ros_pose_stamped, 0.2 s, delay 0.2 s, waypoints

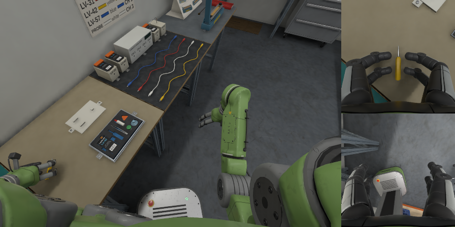R 430 -267 -3, 9 2 -100, -25 -97 -4, 126, tips 18 -74 147, 18 74 147, -18 74 147, -18 -74 147. L 296 487 26, 53 3 -85, 5 -100 0, 25, tips 18 20 131, 18 -21 131, -18 -21 131, -18 20 131. Base. Camera 101 -7 656, 54 -6 -84, -10 -99 0
right_pose: {position: {x: 0.4303, y: -0.2670, z: -0.0028}, orientation: {x: -0.991, y: 0.126, z: -0.042, w: 0.015}}
right_gripper: {position: 0.1261}
right_thumb: {thumb_x: 0.0184, thumb_y: -0.0738, thumb_z: 0.1467}
right_index: {index_x: 0.0184, index_y: 0.0736, index_z: 0.1467}
right_middle: {middle_x: -0.0184, middle_y: 0.0736, middle_z: 0.1467}
right_ring: {ring_x: -0.0184, ring_y: -0.0736, ring_z: 0.1467}
left_pose: {position: {x: 0.2964, y: 0.4874, z: 0.0257}, orientation: {x: -0.960, y: -0.026, z: -0.277, w: 0.008}}
left_gripper: {position: 0.0250}
left_thumb: {thumb_x: 0.0184, thumb_y: 0.0203, thumb_z: 0.1308}
left_index: {index_x: 0.0184, index_y: -0.0207, index_z: 0.1310}
left_middle: {middle_x: -0.0184, middle_y: -0.0207, middle_z: 0.1309}
left_ring: {ring_x: -0.0184, ring_y: 0.0204, ring_z: 0.1307}
base: {forward: 0.0000, left: 0.0000, turn_left: 0.000}

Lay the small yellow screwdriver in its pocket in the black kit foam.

right_pose: {position: {x: 0.4303, y: -0.2673, z: -0.0029}, orientation: {x: -0.991, y: 0.126, z: -0.042, w: 0.015}}
left_pose: {position: {x: 0.2970, y: 0.4871, z: 0.0137}, orientation: {x: -0.962, y: -0.023, z: -0.273, w: 0.006}}
left_gripper: {position: 0.0248}
left_thumb: {thumb_x: 0.0184, thumb_y: 0.0204, thumb_z: 0.1308}
left_index: {index_x: 0.0184, index_y: -0.0208, index_z: 0.1309}
left_middle: {middle_x: -0.0184, middle_y: -0.0208, middle_z: 0.1309}
left_ring: {ring_x: -0.0184, ring_y: 0.0205, ring_z: 0.1307}
base: {forward: -0.0001, left: 0.0003, turn_left: -0.001}
